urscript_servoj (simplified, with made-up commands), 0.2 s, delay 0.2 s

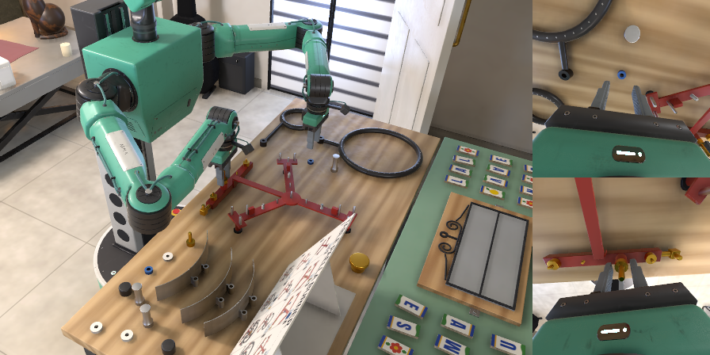R joints 77 33 -85 132 80 -97 91, 379 -87 65, 0 -1 -100, 12 -99 1, 32. L joints 90 47 -92 110 -91 87 -117, 549 209 89, 0 0 -100, 1 -100 0, 42. Torso joints 557. Base. Camera 1037 -1076 1006, -36 70 -62, 88 48 3
right: servoj([1.3435, 0.5785, -1.4806, 2.3105, 1.4006, -1.6856, 1.5922])
right: rq_move(180)
left: servoj([1.5680, 0.8202, -1.6126, 1.9147, -1.5911, 1.5262, -2.0403])
left: rq_move(158)
set_torso([0.557])
set_base([0.000, 0.000, 0.0000])

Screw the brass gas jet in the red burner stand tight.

right: servoj([1.3830, 0.5837, -1.5173, 2.3098, 1.4150, -1.6486, 0.7257])
